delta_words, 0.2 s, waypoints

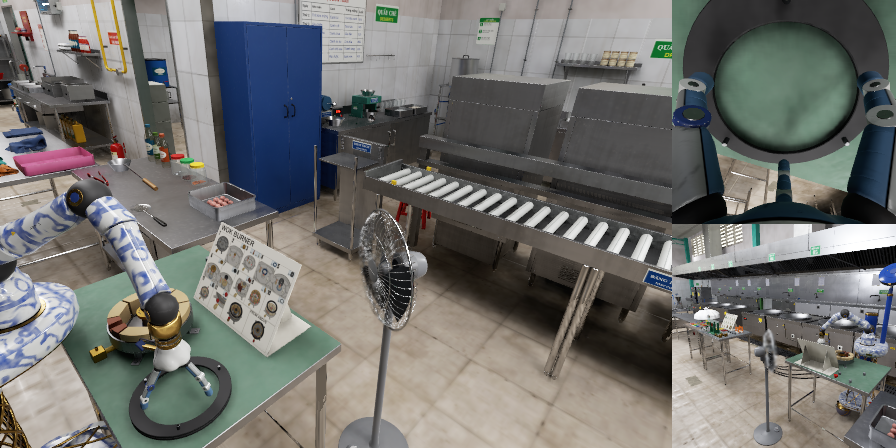R -391 836 721, 1 100 0, 70 -1 72, 142, tips 0 -88 144, 78 45 142, -77 44 143. Base. Camera 880, 1 44 90, 100 -3 0

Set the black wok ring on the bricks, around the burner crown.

R right 2 down 7 away 1 tipaway 0t500504501i492495503m507496503 B500500500
